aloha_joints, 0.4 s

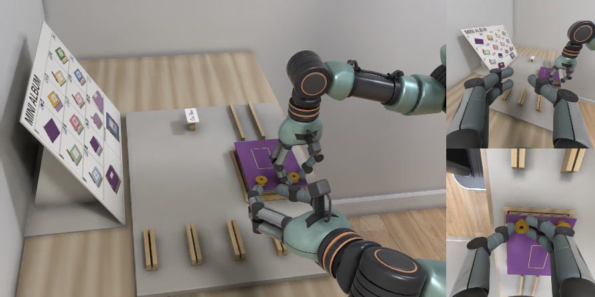R joints -13 -5 118 -5 -105 -8, 339 -221 861, 0 0 -100, 99 10 0, 16, tips 0 -17 146, 12 16 146, -12 15 146. L joints -1 5 106 79 -76 18, 474 41 1045, 28 -94 -20, -96 -29 0, 23, tips 0 21 145, 12 -20 146, -12 -19 146. Torso joints 812. Base. Camera 669 601 1554, -17 -79 -59, -98 18 3
[-0.018, 0.086, 1.845, 1.380, -1.324, 0.323, 0.18, 0.000, 0.021, 0.145, 0.012, -0.020, 0.146, -0.012, -0.019, 0.146, -0.230, -0.086, 2.062, -0.087, -1.831, -0.145, 0.13, 0.000, -0.017, 0.146, 0.012, 0.016, 0.146, -0.012, 0.015, 0.146, 0.812, 0.000, 0.000, 0.000]

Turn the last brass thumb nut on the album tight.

[-0.018, 0.086, 1.844, 1.380, -1.324, 0.323, 0.18, 0.000, 0.021, 0.145, 0.012, -0.020, 0.146, -0.012, -0.019, 0.146, -0.225, -0.090, 2.057, -0.089, -1.834, 0.763, 0.01, 0.000, -0.012, 0.144, 0.012, 0.014, 0.145, -0.012, 0.013, 0.146, 0.812, 0.000, 0.000, 0.000]
